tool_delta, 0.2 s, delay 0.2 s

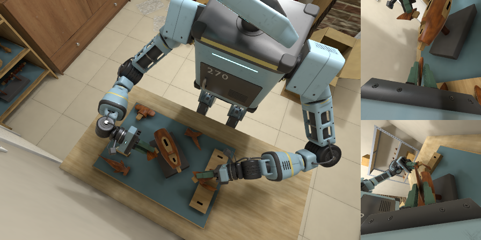R -124 823 231, 86 35 -38, -51 72 -48, 15. L 85 874 142, -93 36 -5, 32 87 38, 14. Base. Camera 1030, 0 91 42, 100 0 0

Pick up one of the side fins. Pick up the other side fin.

R471539489515506531485 L570529509521508520486 B500500500
